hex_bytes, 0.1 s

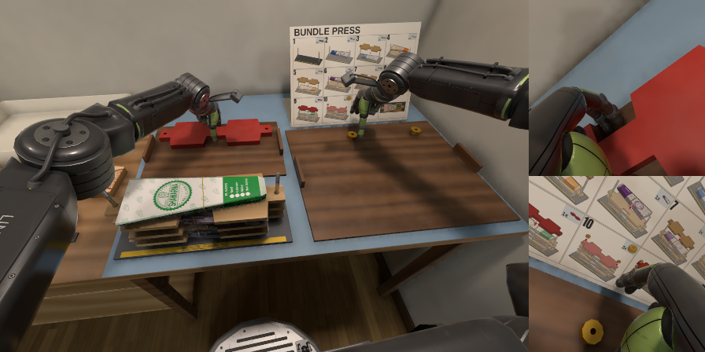R 285 419 580, 0 100 0, 12 0 99, 96, tips 15 -12 123, 23 105 124, 6 106 126, -10 40 66, -22 40 60. L -160 467 596, 0 100 0, 8 0 -100, 58, tips 15 -10 125, 24 -83 126, 6 -84 125, -10 -40 66, -22 -39 60. Base. Head -10 49. Camera 493, 0 76 65, 100 0 0

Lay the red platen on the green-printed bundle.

800800800800800800000800800800800800800800800800800800800800800800800800800800800800633800800800800800800800800800800800800800800800800800800800800
